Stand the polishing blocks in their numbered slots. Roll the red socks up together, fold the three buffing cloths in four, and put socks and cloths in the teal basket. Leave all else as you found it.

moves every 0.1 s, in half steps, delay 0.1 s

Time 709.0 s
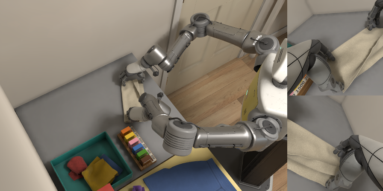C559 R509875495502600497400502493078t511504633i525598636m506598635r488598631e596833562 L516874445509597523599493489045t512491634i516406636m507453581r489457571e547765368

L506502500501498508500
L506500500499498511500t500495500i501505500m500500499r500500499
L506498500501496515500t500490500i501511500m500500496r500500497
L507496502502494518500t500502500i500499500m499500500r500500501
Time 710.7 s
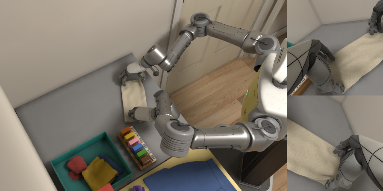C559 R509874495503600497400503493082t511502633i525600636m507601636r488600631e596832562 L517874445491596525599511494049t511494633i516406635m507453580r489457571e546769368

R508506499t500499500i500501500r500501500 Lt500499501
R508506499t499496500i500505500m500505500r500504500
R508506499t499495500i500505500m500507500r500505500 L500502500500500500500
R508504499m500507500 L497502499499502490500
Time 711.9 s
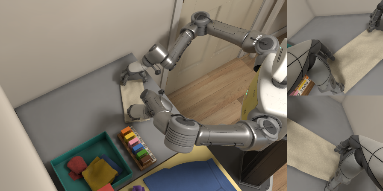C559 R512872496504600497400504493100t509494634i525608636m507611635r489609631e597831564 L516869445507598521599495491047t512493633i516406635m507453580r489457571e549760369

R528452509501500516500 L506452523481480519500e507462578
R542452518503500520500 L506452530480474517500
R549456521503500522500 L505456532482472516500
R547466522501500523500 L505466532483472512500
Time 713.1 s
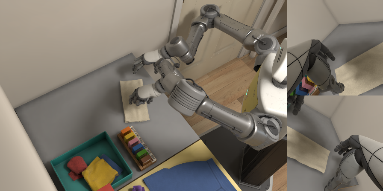C559 R524857501480598498402480494099t509494634i525608636m507609635r488609631e610830576 L517854454484599497597516520047t512493633i516406635m507453580r489457571e553750398

Lt500501501i501498501m500500504r500500501
Lt499506501i503493501m499498520r500502512
Lt498511501i506487500m498477543r499493538
Lt498512500i506486499m499450548r497455556
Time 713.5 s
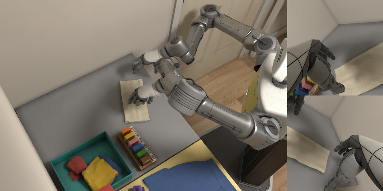C559 R524857501480598498402480494099t509494634i525608636m507609635r488609631e610830576 L517854455484599497597516520054t511497634i518400636m506453595r489459580e553750398

Lt498511498i505491498m501441531r499438545
Li503496499m502458510r501446519
Lm501480500
Lt500501500r501486498
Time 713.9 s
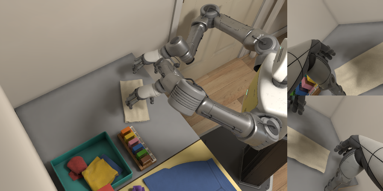C559 R524858501480598498402480494099t509494634i525608636m507609635r488609631e610830576 L517854455484599497597516520104t509510633i525388635m507391636r488396633e553750398

R502498499i500499500m500499500r500498500 Lt501496501i500504501m500502500r500497498
R508496506501500502500t501503500i500496500m500495500r500494500 L500496500500492500500i500503501m500501500r500501499
R518494515i500496500 L499494503502484499500t500490502i500506501m500503500
R529492524499500504500i500496500m500495500r500496500 L497492505501474497500t500498500i500502500m500502500
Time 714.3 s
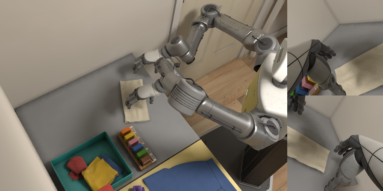C559 R525857502480598498402480494094t510496634i525605636m506606635r489605631e610830576 L516854455485599496596516524100t509506634i525391636m507390635r489392631e553750398

R536490532500500506500t500502500m500497500 L496490508501468497500t500496500i500502500
R539488535500500506500t501503500 L497490509501464497500t500490501i500505501m500504500
R541488533500500506500t501504500i500498500m500498500r500498500 L496492512501464497500t500501500i500501500m500503500r500501500
R537488530500500506500i500496500m500495500r500495500 L492496513501464497500t500501499i500502499m500505500r500505500
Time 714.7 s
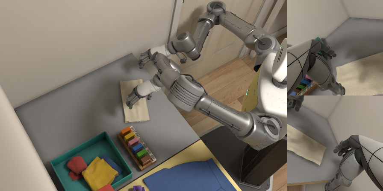C559 R532855509476597498403476494087t510499634i525602636m506602635r489603631e619829582 L516852457488599494588514545087t511498635i525396636m506393635r489392631e553751403

R535488528500500506500t500503500r500495500 L490498514501464497500t500502499i500501499m500505500
R527490523t500503500i500496500m500496500e534486518 L492500513501464497500i500503499m500505500r500505500
R520492514501500502500e524484515 L493502511504464499500t501497500i500504500m500504500r500504500
R513494508t500503500e516490509 L493504511506464498500t500495500m500501500
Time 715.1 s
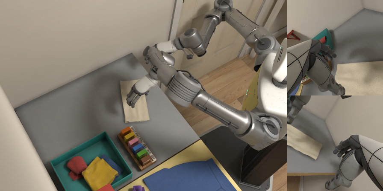C559 R538853515472596498404472494078t511503634i525597636m506597635r489597631e628828587 L514852460492599492574511566085t510500634i525399635m506399635r489398631e551756410

R513494508t500502500m500499500 L492504509506464498500t500501500m500501500r500501500
R513494508t500499500 L493504511504464499500t500500499
R513492508501500502500i500501500 L494504513504464499500
R513492508t500507500i500496500m500498500 L494506515504466499500t500499500
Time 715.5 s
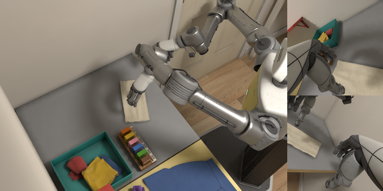C559 R540852517472596498404472494076t511504634i525597636m506596635r489597631e632826589 L512853463494600494554508584081t511498634i525401635m506401635r489400631e550761415

R513494508t501516500i499492500m500496500 L492506513506466498500
R513494506t501520499i499489500m500494499 L492508513506464498500
R513494506501500502500t499494500i500504500m500502500 L491510511506464498500
R511492507t498487499 L493510511504464499500
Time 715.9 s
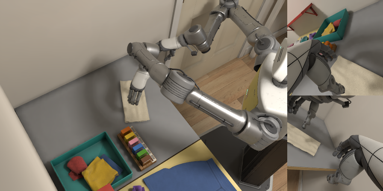C559 R543851519471596498405471493054t514520634i524588636m506591635r489597631e636824591 L511855466498600496531504595081t511497634i525401635m506401635r489400631e549768420

R513492508499500503500 L495510510504464499500
R513492506 L496512508506464498500
R513494506t500499500m500501500 L496514506506466498500t500499500i500501500m500501500r500501500
R508496504 L494528508504472499500t500498500r500502500
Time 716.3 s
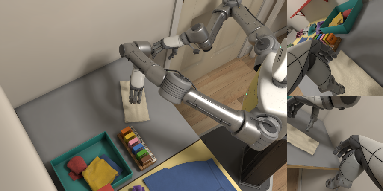C559 R545850521469595498405469494075t511505633i525596636m506596635r489597631e639823592 L509858468500600499505501600080t511497634i525401635m506401635r489400631e548776424

R504498501 L494544513503480501500t500491500i500505500m500503500
R502498499 L497558509501484502500t499500500i500501500m500501500
L499560503500488500500t500501500
L501552497500490500500
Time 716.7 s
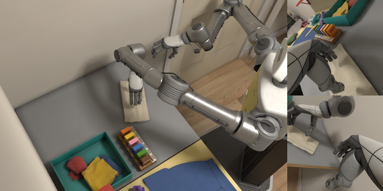C559 R546850521469595498405469494075t511505634i525596636m506597635r489597631e641822593 L508867471500600500490500600074t511494634i525404635m506403635r489402631e547786428

L501536496
L503518497501496502500
hold
hold
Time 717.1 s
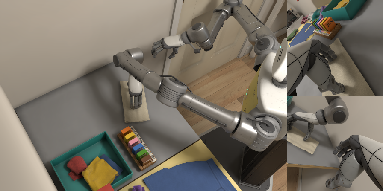C559 R546850521469595498405469494075t511505634i525596636m506597635r489597631e641822593 L508874471500600499486501599076t511495634i525403635m506402635r489402631e547793430

L501498497
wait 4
L501498496
R503498495
hold
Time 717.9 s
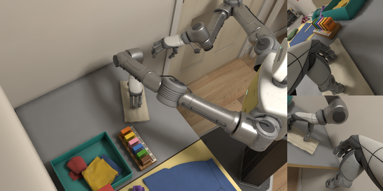C559 R546850521469595498405469494075t511505634i525596636m506597635r489597631e641822593 L508874471500600500486500599076t511495634i525403635m506402635r489402631e547793430

L503498495
hold
hold
hold
L502502499
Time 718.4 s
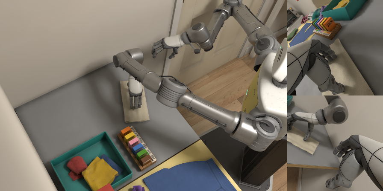C559 R546850521469595498405469494075t511505634i525596636m506597635r489597631e641823593 L508874470500600500486500599076t511495634i525403635m506402635r489402631e547793429

hold
L501504497
hold
L503502497
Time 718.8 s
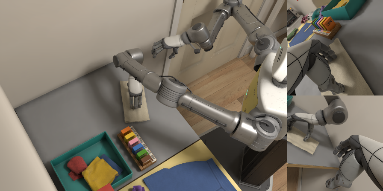C559 R546850521469595498405469494075t511505634i525596636m506597635r489597631e641822593 L508875471500600500486500599076t511495634i525403635m506402635r489402631e547793430

L503502497
hold
L501504497
hold
L501504497t500498500i500502500m500502501r500503500
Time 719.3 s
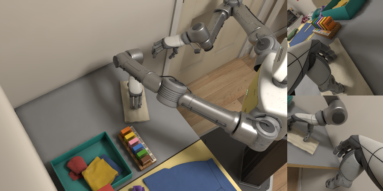C559 R546850521469595498405469494075t511505634i525596636m506597635r489597631e641823593 L508875471500600499486501599076t511495634i525403635m506403635r489402631e547794430

Lt500494500i500504500r500506500
Lt501486500i500508500m500505500r500506500
L501506497t501479499i499512500m500508500r500505500
Lt501480498i499512500m500509500r500505500
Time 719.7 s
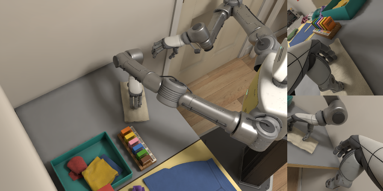C559 R546850521469595498405469494075t511505634i525596636m506597635r489597631e641823593 L508875470500600499486501599065t512488634i525408635m506405635r489408631e547794430

Lt500488499m500508500r500507500
R499498498 L501504497t499496499i500506499
L502504499t498505500i501500500m500501500r500501500
Lt498512501i501495500m500497500r500496500
